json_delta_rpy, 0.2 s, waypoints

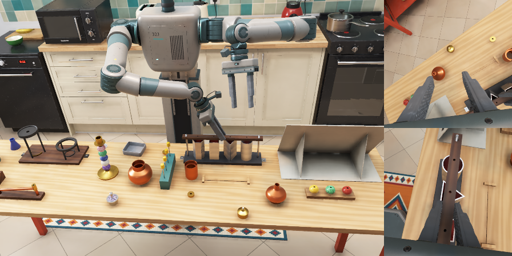R 452 277 142, 0 46 -89, 100 0 0, 23. L 599 359 398, 41 9 -91, -38 -89 -26, 58. Base. Camera 1676 325 1049, -81 -12 -57, -11 99 -6

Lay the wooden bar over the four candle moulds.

{"right": {"position": {"x": -4.7, "y": -1.2, "z": 0.3}, "rotation": {"roll": -0.1, "pitch": -0.1, "yaw": 0.1}, "grip": 0.10}, "left": {"position": {"x": 0.2, "y": -0.9, "z": 0.2}, "rotation": {"roll": 0.1, "pitch": 0.0, "yaw": 0.0}}, "base": {"forward": 0.0, "left": -0.1, "turn_left": 0.0}}
